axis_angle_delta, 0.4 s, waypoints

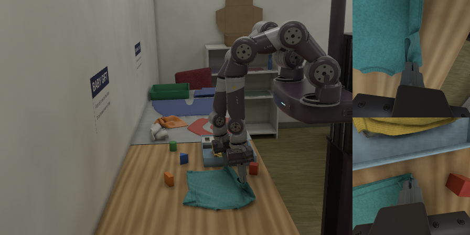R 347 -112 42, -20 -5 -98, -98 -2 20, 3. L 317 135 89, -11 2 -99, -99 -1 11, 1. Base. Camera 528 1400 734, 3 -96 -29, -100 -1 -5

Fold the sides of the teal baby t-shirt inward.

right position: 1.7 0.1 0.0; rotation: -0.22 0.95 0.23 4.2; gripper: 0.6
left position: 4.9 0.2 -0.7; rotation: 0.05 -0.98 -0.17 1.9; gripper: 0.0
base: 0.0 0.0 0.0
